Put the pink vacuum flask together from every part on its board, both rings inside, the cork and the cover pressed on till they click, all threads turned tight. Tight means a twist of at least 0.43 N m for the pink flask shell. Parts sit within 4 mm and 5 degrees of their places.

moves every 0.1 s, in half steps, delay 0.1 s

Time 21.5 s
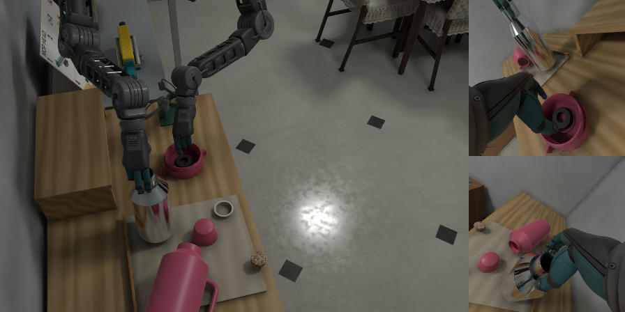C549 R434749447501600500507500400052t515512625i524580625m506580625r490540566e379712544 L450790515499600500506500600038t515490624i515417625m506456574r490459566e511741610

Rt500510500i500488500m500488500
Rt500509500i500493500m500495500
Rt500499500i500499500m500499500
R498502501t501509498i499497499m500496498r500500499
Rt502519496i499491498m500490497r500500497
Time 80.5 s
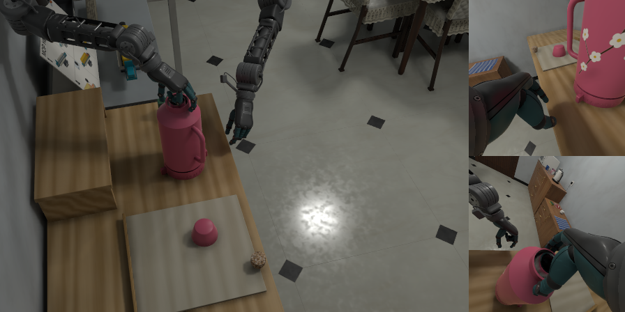C549 R450744515499600500596500471081t515498624i524595625m506595625r490541566e343691552 L488802535460591489474500596022t515479625i515428625m506457574r490460566e529739649

R501500502502416499500
R503500501500410500500
R502498499500406500500
R503498501500402500500e598488488
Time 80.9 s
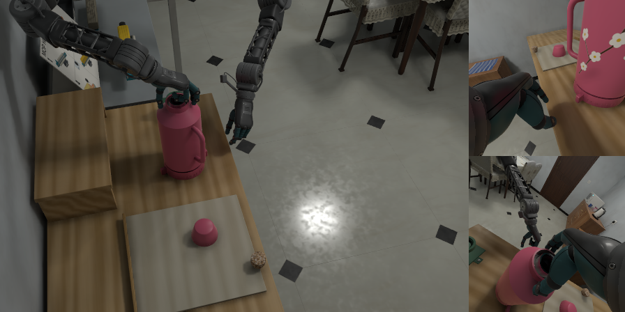C549 R450744515500600500591500540081t515498624i524595625m506595625r490541566e357693549 L488802535460591489474500596022t515479625i515428625m506457574r490460566e529739649

R501500502498400501500
R500500500498402501500
R500498500498418501500
R500498500499440503500
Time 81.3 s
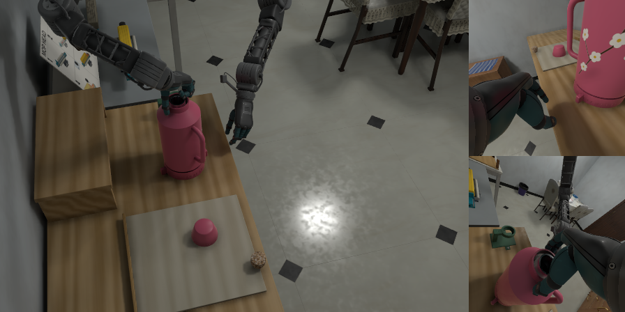C549 R450744515501600501542499591081t515498624i524595625m506595625r490541566e379689549 L488802535460591489474500596022t515479625i515428625m506457574r490460566e529739649

R497500499499466503500
hold
R500500500498498501500
Rt500506500i500496500m500495500
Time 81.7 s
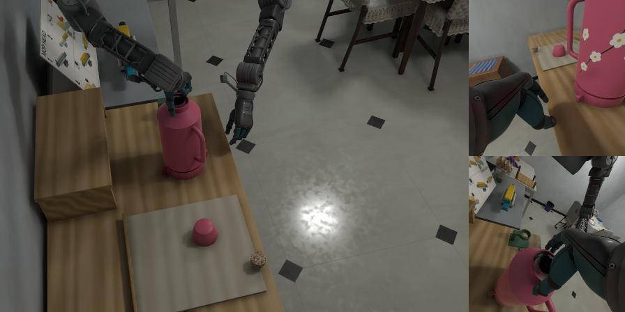C549 R450744515501600501522499598081t515498624i524595625m506595625r490541566e385687549 L488802535460591489474500596022t515479625i515428625m506457574r490460566e529739649

Rt500513500i500488500m500488500
Rt500513500m500488500
Rt500512500i500489500m500488500
Rt500505500i500499500m500498500
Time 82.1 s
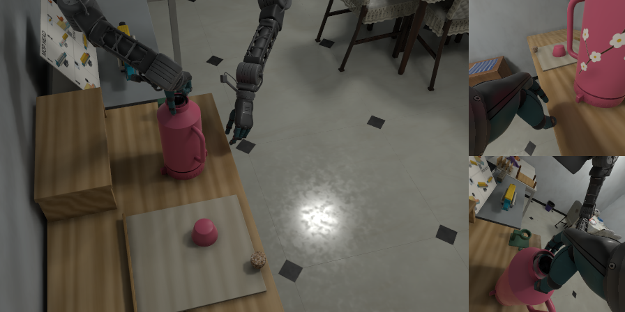C549 R450744515500600500522499598064t515506624i524585626m506585626r490541566e385687549 L488802535460591489474500596022t515479625i515428625m506457574r490460566e529739649

Rt501520499i499493500m500492499r500500498
Rt502535495i498486499m500486497r500500497
Rt503540492i498482498m499482495
Rt503540492i498480498m500480495r500500497
R500506500r500500497
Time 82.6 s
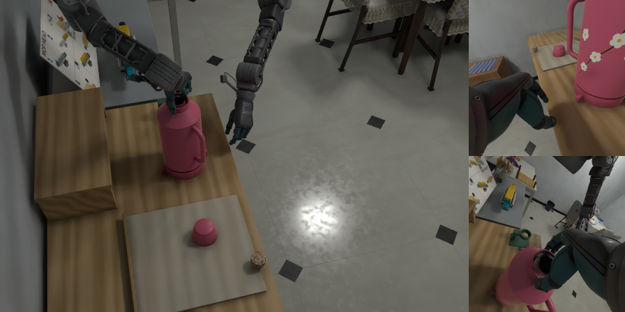C549 R450744515500600500522500598062t515508625i524585625m506585625r490541563e385687549 L488802535460591489474500596022t515479625i515428625m506457574r490460566e529739649

R500510500500502500500
R500510500500518500500t503539491r500500497e479502496
R498510501500540500500
R498512501500568500500
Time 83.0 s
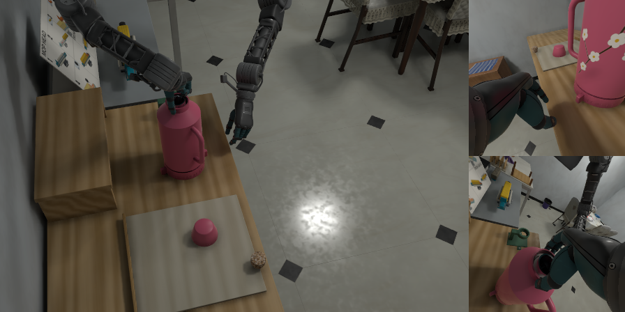C549 R450744515500600500535500594062t515509624i525585625m507585625r490541559e380688549 L488802535460591489474500596022t515479625i515428625m506457574r490460566e529739649

R498512501500590500500r500501497
R497512499502600499500e386522501
R497512499502602499500
R497512499502598499500r500501499
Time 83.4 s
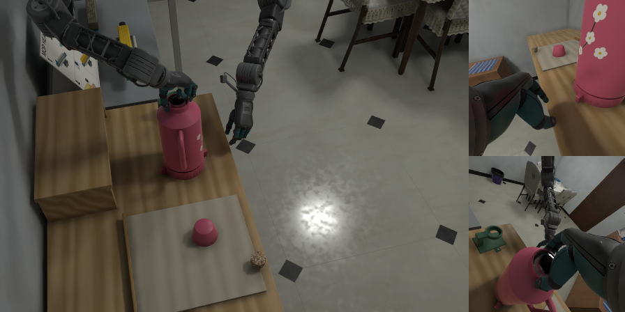C549 R450744515500600500587500550062t515509624i525585625m507585625r490542556e358692549 L488802535460591489474500596022t515479625i515428625m506457574r490460566e529739649

R498512501500594500500
R498512501500590500500
R497512499499584498500
R498514501501582497500e470524516
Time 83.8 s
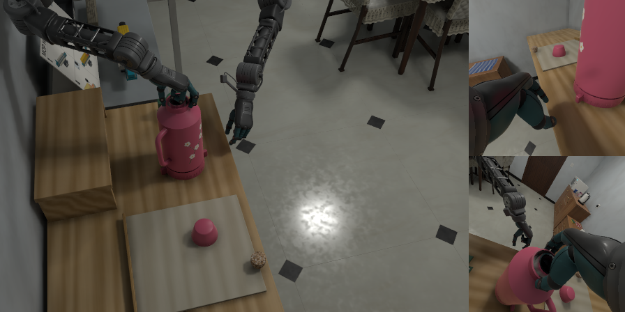C549 R450744515500600500599500486062t515508624i525585625m507585625r490543556e344690551 L488802535460591489474500596022t515479625i515428625m506457574r490460566e529739649

R499514503502584499500e487556522
R498514501500588500500e503552517
R498514501500594500500e520538509
R497514499500600500500t506540492m499481496r500501500e539532502
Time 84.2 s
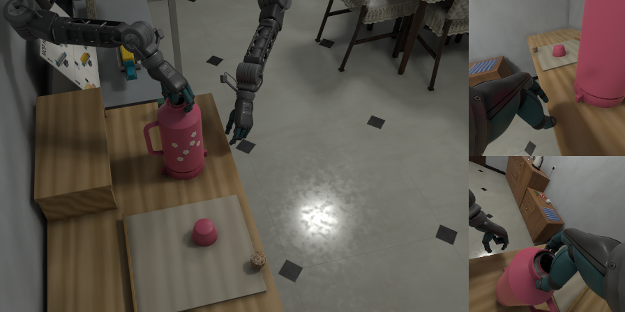C549 R450744515500600500571500430062t514508624i525585625m507585625r490543556e345699554 L488802535460591489474500596022t515479625i515428625m506457574r490460566e529739649

R497514499500602500500e556530499
R498514501498600501500e569528498
R498514501498584501500e567522499
R498512501499562503500
